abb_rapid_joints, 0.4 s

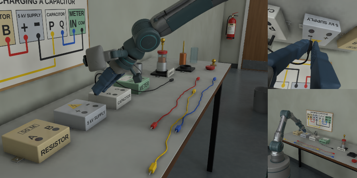R joints -38 28 95 -30 19 49, 627 415 964, 61 27 -75, -28 95 12, 10. Torso joints 57. Base. Camera -41 943 1237, 66 -69 -31, -72 -69 1
MoveAbsJ [-37.9,28.3,94.5,-30.2,18.7,49.5], vmax, fine, tool0;
g_MoveTo 9.9;
Set_torso [57.4];
Set_base [0.0,0.0,0.0];

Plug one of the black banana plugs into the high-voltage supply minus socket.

MoveAbsJ [-38.2,29.0,96.4,-39.4,16.1,57.0], vmax, fine, tool0;
g_MoveTo 0.0;
Set_base [0.1,0.2,0.0];
